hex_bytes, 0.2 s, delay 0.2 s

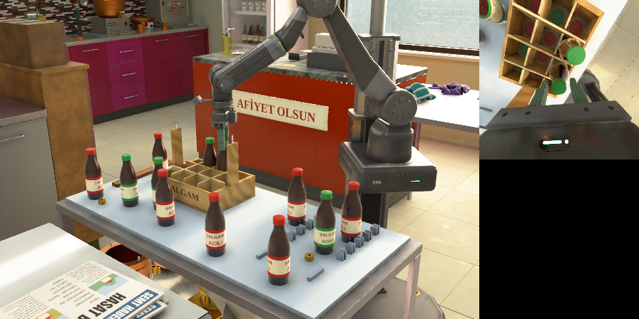R -62 541 1639, 0 100 0, 21 0 98, 43. Base. Camera 724, -1 34 94, 100 2 0

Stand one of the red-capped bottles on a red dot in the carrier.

7F07EB68C8008008009C5800800800
